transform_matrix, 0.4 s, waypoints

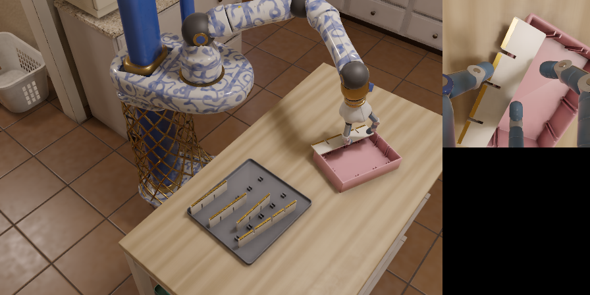R 614 -50 84, 16 19 -97, 72 -69 -1, 59, tips 0 -37 147, 33 19 146, -33 19 147. Base. Camera 641 -1093 1085, -29 61 -74, 91 40 -2
matrix: 0.673 0.721 0.164 0.614 0.696 -0.692 0.192 -0.050 0.252 -0.015 -0.968 0.084; gripper: 0.059; thumb: 0.000 -0.037 0.147; index: 0.033 0.019 0.146; middle: -0.033 0.019 0.147
base: 0.000 0.000 0.000

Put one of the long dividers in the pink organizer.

matrix: 0.649 0.647 0.399 0.590 0.741 -0.656 -0.143 -0.050 0.169 0.389 -0.906 0.084; gripper: 0.027; thumb: 0.000 -0.021 0.147; index: 0.019 0.011 0.146; middle: -0.017 0.010 0.146
